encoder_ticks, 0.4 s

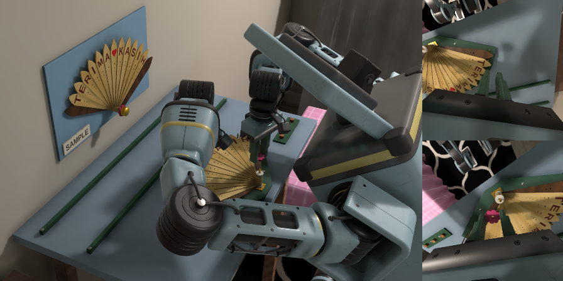R joints 144 20 -85 118 -71 92 -61, 376 -31 892, 0 -1 -100, 33 94 -1, 30. L joints 148 42 -86 111 112 -100 41, 460 178 944, 0 -1 -100, 50 87 -1, 14. Torso joints 248. Base. Camera 45 1042 1700, 33 -75 -57, -91 -42 3
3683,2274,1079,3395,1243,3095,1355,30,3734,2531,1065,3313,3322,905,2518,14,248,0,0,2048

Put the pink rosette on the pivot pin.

3694,2231,1065,3363,1246,3073,1396,22,3733,2531,1064,3313,3321,907,2518,14,249,0,0,2048
